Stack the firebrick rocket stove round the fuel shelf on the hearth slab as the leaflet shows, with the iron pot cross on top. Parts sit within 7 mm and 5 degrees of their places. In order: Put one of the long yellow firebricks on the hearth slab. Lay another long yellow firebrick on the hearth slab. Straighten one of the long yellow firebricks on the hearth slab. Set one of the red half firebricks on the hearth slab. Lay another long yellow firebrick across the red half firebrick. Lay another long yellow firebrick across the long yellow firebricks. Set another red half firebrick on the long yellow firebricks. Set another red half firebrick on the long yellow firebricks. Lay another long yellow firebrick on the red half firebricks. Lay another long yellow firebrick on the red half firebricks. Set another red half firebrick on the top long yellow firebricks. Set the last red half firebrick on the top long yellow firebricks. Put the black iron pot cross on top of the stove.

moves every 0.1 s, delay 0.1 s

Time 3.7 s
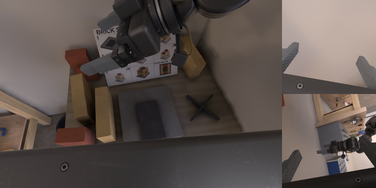C562 R478546300414550507492500400110e592509326 L374550336484507598594470518110e345576229

hold
R500498502500500499500 L499502503499501500500
R499494504499500497500 L498506509498501501500
R499487508497499493500 L497514519495503502500
R500481513495498488500 L496523530491505503500
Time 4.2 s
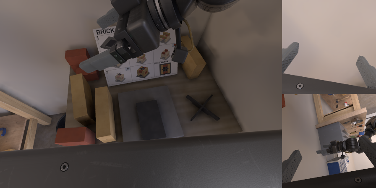C562 R477543302416554505493499400110e592507325 L373552339485510598595472517110e345577231

R502478515494498485500 L496529537488507504500
R505478515494498484500 L497532540487508504500
R508480513494498484500 L498533537486509505500
R512482512494498484500 L499531532486508505500e498490527
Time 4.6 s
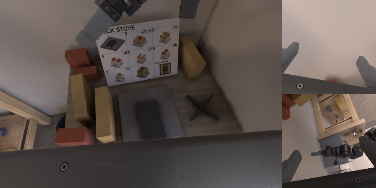C562 R479535308429571498495492400110e590498320 L372565355494527596597480511110e343567238

R515484510494498484500 L502529527486508505500e505509536
R519485509493498483500 L507530525485509505500
R523488508493498481500 L511530522483510505500
R528490506493498481500 L515528515483511505500
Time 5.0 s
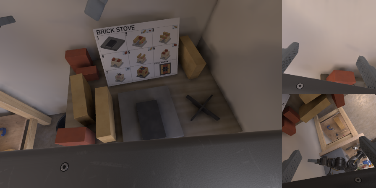C562 R485529311445583490495484401110e587491316 L373575364502543590599488504110e345570249

R533493504493497481500 L518525509483511506500e510496539
R538496502493497481500e489471474 L521522501483510506500e507487532
R542499500493497480500e489467467 L524520496483510506500e506480529
R546502498493498480500e490464461 L527518489483510506500e506477526
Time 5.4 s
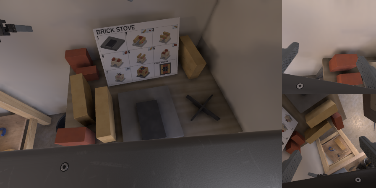C562 R501527313471593478494475403110e581477304 L381586366511565575599496490110e349567267

R550505496493498480500e488467459 L530516483483510506500e506477525
R554508494493498480500e486469456 L533512476483510506500e505470521
R559511492493497480500e481472456 L538510470483510506500e504459518
R561514490493497481500e479477460 L540508464483509505500e504451515
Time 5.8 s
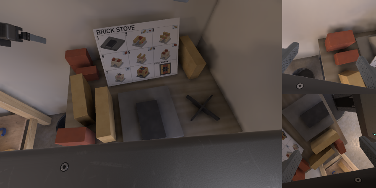C562 R521530311497595468489468406110e577465288 L395592358514581556597500477110e351555275

R562516489493497482500e477482467 L542506459483509505500e507451515
R557515489494498484500e478487475 L538503459485509505500e510457515
R549514491495498486500 L533501464487507504500e510466514
R536511493497498489500 L524501473491505502500e509476510
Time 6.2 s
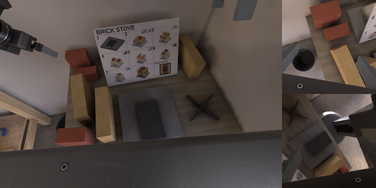C562 R540534307515591461485463408110e571460280 L408593345513591540594501467110e353541279

R524508495498499492500 L516501483494503501500e506485507
R513505497 L509500491497502500500e504493504
Le502497502
hold
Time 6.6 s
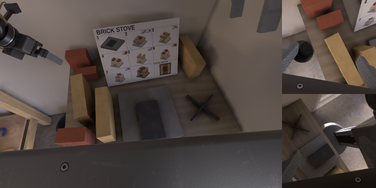C562 R549537306523588459482462409110e568459277 L413593338513594532593500463110e356534282

hold
hold
R500499500 L500499500
R500494500e497494498 L500494500e500494500
R500486500e498486498 L500486500e500486500
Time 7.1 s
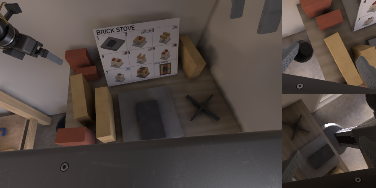C562 R549537306523588459482462409110e568459277 L414593338513594532593500463110e356534282

R500478500e498479498 L500478500e501479501
R501473499e494475496 L500473499e501475501
R501472499e492475494 L501472499e501474501
R500475500e495477497 L500474500e501476501
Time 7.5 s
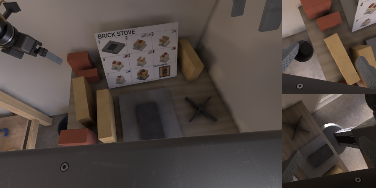C562 R549536306523588459482462409110e565457275 L413592338513594532593500463110e356532282

R500478500e498478500 L500478500e500478501
R500478501e500478501 L500479501e500478500
R500478500e500478500 L501478500e500477500
R500479500e501478501 L500478500e500478500
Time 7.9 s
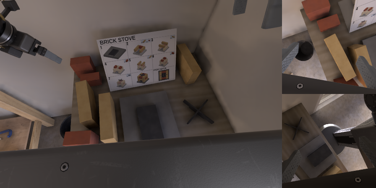C562 R549535306523588459482462409110e565457275 L414592338513594532593500463110e356532282

R500479499e501478501 L500478499e500478501
R500478500e502478502 L500478500e500478501
R500480500e505478504 L500480500e500479501
R501486500e510482507 L500486500e500483501
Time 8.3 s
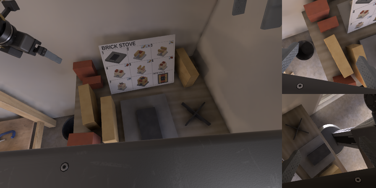C562 R549535306523588459482462409110e565458275 L413592338513594532593500463110e356533282

R501493500e508490505
hold
hold
hold
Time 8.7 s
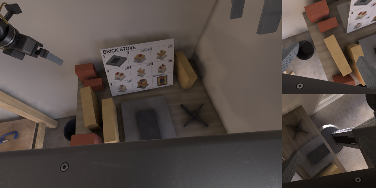C562 R549537306523588459482462409110e568459277 L413594338513594532593500463110e356535282

hold
hold
B499500496
B496500485
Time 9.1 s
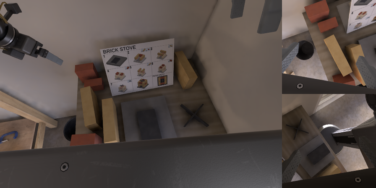C562 R549537306523588459482462409110e568459276 L413594338513594532593500463110e356534283

B493500468
L502499500 B489500453
R503500498 B486501440
L504498500 B484501432
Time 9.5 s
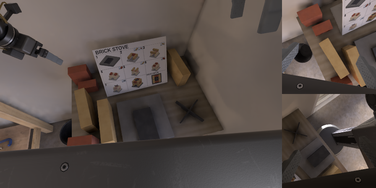C562 R549537306523588459482462409110e570459274 L414594338513594532593500463110e358534285

R503500498 B484501430
B484501431
B485501436
B488501446
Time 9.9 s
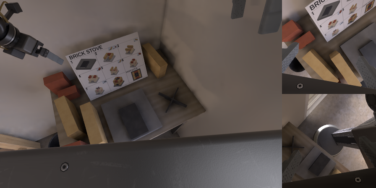C562 R549537305523588459482462409110e568459277 L414593339513594532593500463110e356534283

B491501460
R499500501 L498501500 B494500476
R498500502 L498501500 B497500489
L497501499 B500500491
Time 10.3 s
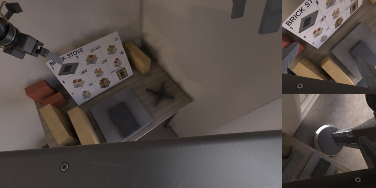C562 R549537306523588459482462409110e568459277 L413593338513594532593500463110e356534283

R497499501 B501500482
R500500501 L500500501 B500500469
B500500457
B500500446
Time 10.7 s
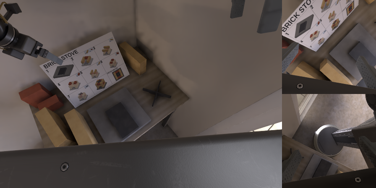C562 R549537306523588459482462409110e569459277 L414594338513594532593500463110e357534282

R503500499 L503499500 B500500438
R501500499 L502500500 B500500431
B500500426
L500500500 B500500422
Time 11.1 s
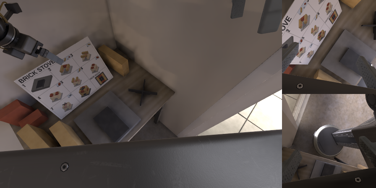C562 R549537306523588459482462409110e570459275 L414594338513594532593500463110e358534287

B500500422
L501499500 B500500421
B500500424
B500500429
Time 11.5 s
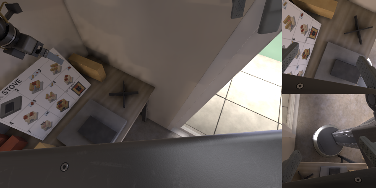C562 R549537306523588459482462409110e568459277 L414594338513594532593500463110e356534283

B500500435
B500500443
B500500452
L499500499 B500500464
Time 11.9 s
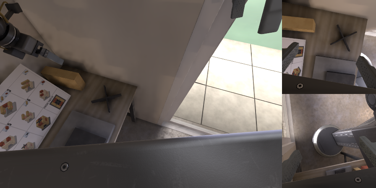C562 R549537306523588459482462409110e569459276 L414593338513594532593500463110e357534285

B500500474
B500500487
R498499500 L498500499
hold
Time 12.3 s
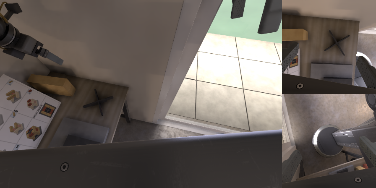C562 R549537306523588459482462409110e568459277 L414593338513594532593500463110e356534282

hold
hold
hold
hold
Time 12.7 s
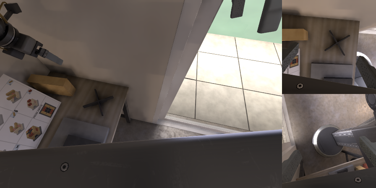C562 R549537306523588459482462409110e568459277 L414594338513594532593500463110e356535282

L498502501500498500500
L495505502500495500500e500497499
L491509504500490500500e501494499
L489513506500486500473e501495500
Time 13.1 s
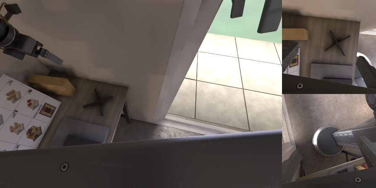C562 R549537306523588459482462409110e568459277 L412595339511594533595500468110e356534282

L487516508500483500500e502497502
L485518509500481500500e503496503
L483519509500480501500e503495504
L483518509500480500500e504496505
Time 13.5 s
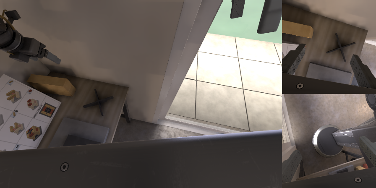C562 R549537306523588459482462409110e568459277 L407601342505594534599500488083e356533283

L483518508500480500500e505496506
L484518508500480500500e507494508
L484519508500481500500e508494509
L483519509500480500500e508496510
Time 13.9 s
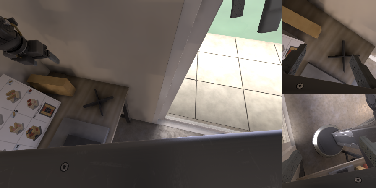C562 R549537306523588459482462409110e567459277 L400609345494594533598500519083e359530286

L483519508500480500500
L483518508500480500500
L484519507500480500500
L484519508500480500500
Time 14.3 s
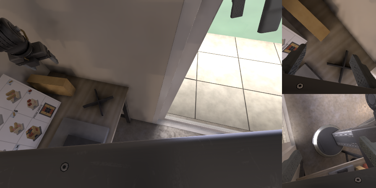C562 R549537306523588459482462409110e567459277 L393617349485594530589500545083e362532290

L484519508500480500500
L484519508499481500500
L484519507499481500500
L484518507500480500500
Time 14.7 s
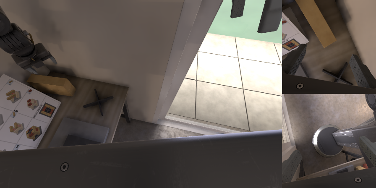C562 R549537306523588459482462409110e567459277 L387624352478595524574500567083e365537295

L484518507500480500500
L484518507500480500500e511508513
L485519507500480500500
L485519507500480501500
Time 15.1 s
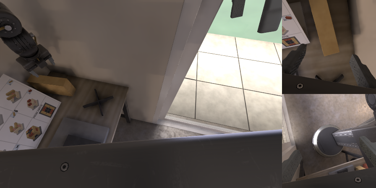C562 R549537306523588459482462409110e568459277 L380632355473595517552500585083e369541300

L485519507500480500500
L485518507500481500500
L487516507501483500500
L489514505500485500500
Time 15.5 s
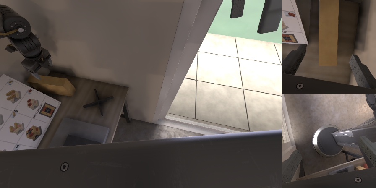C562 R549537306523588459482462409110e568459277 L374640358469595508527500596083e373546304

L492510504500489500500
L495506503500493500500
hold
hold
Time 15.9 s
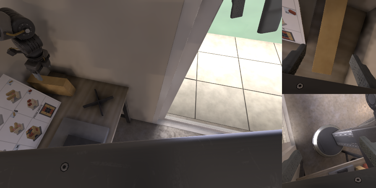C562 R549537306523588459482462409110e568459277 L371644359469595504514500599083e376549306

hold
L497504500
L495511500
L491522500
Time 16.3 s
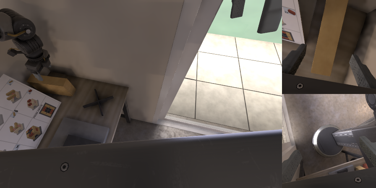C562 R549537306523588459482462409110e568459277 L371645359468595504514500599083e376550307

L488530501
L485536502
L484537502
L486534502
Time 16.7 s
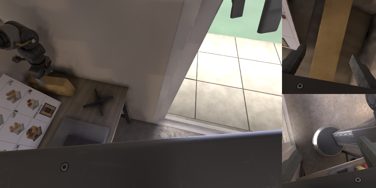C562 R549537306523588459482462409110e568459277 L365659360468595504514501599083e378560307

L488529501
L490523501
L493518501
L495512501
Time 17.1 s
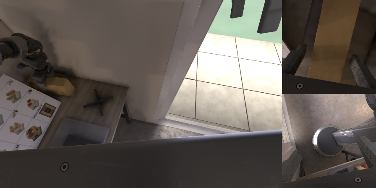C562 R549537306523588459482462409110e568459277 L361669360468595504514501599083e381567308

L497508500501500501460
L499504500501500501460
L500502500500500500460
L500500500500500500460
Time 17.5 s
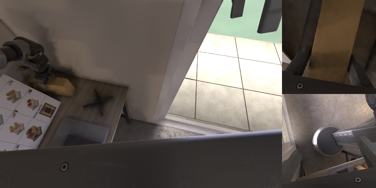C562 R549537306523588459482462409110e568459277 L360671360468595505514500599058e382569308

L500500500500500500490
L500500500500500500490
L500500500500500500490
hold
L500499500
L500495500
L500488500
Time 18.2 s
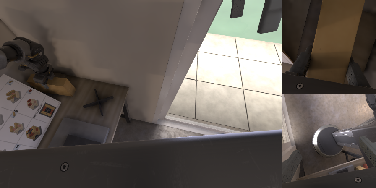C562 R549537306523588459482462409110e568459277 L360671360468595505514500599057e382569308

L501474501
L502458502e488470497
L505444503e487460496
L509434502500501500500e487456495
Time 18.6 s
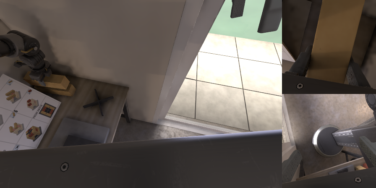C562 R549537306523588459482462409110e568459276 L361660360468595504514500599057e379560306

Re501500501 L514435500e489461495
Re503500502 L521444496501502500500e490466494
L528462484501502501500e488475490
L536475473500503500500e488483489
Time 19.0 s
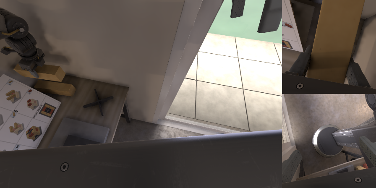C562 R549537306523588459482462409110e568459276 L367641359468595505516500599057e374547304

L539485463e490484490
L540490458500502500500e493485493
Re501499500 L539493454500502500500e497483496
L538495454e501484499
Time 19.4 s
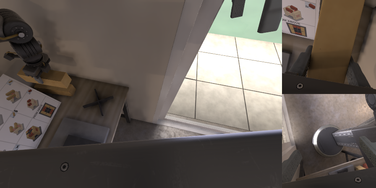C562 R549537306523588459482462409110e569459277 L382639343468594506518500598057e371543301

Re498501498 L537498453e502491501
L536499452500502500500e508493506
L535502452e513490511
L534505452e517495515
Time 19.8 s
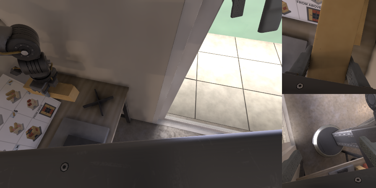C562 R549537306523588459482462409110e568459276 L394640327468594507520500598057e372540301

L534508452499501500500e520505518
L533511453499502500500e527516522
L531516454e538517528
L530520456e546519530
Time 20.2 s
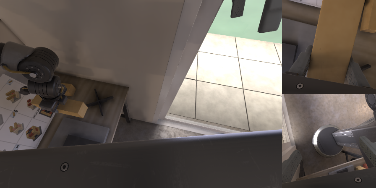C562 R549537306523588459482462409110e568459276 L408647307468594507521500598057e384545312

L527526460e546530526
L523531465499501500500e541541518
L517532475e528542509
L510529484e515538500
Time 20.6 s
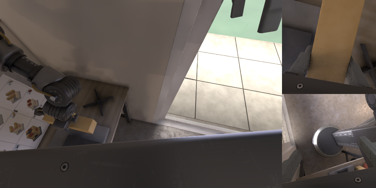C562 R549537306523588459482462409110e567459276 L416658295468595507522500598057e396556319

L505520492e506525497
L502511496e502513497
L502502499e502503499
Le501499500
